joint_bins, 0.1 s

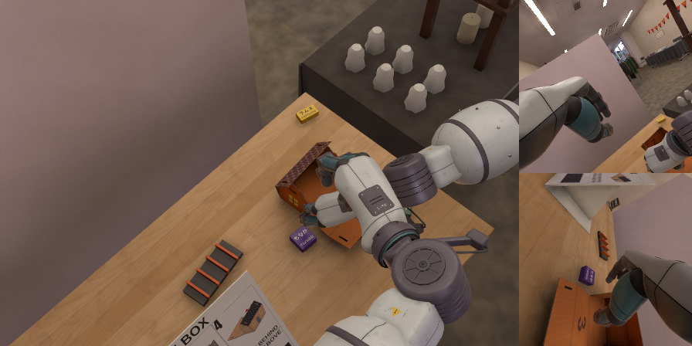R joints 121 69 -87 128 50 -52 11, 717 -237 81, 45 -25 -86, 61 79 9, 46, tips 21 13 153, 22 104 155, 9 55 93. L joints 151 31 -79 125 54 -71 75, 637 -136 422, 48 -27 -83, -72 43 -55, 16, tips 21 -40 154, 30 -76 154, 6 -76 155. Torso joints 277. Base. Camera 478 259 1192, 32 -40 -86, -85 -51 -8

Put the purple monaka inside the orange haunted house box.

128 124 129 128 125 119 144 102 128 128 128 128 128 128 128 128 128 128 128 128 128 128 128 128 34 128 128 128 128 128 128 128 128 128 128 128 128 128
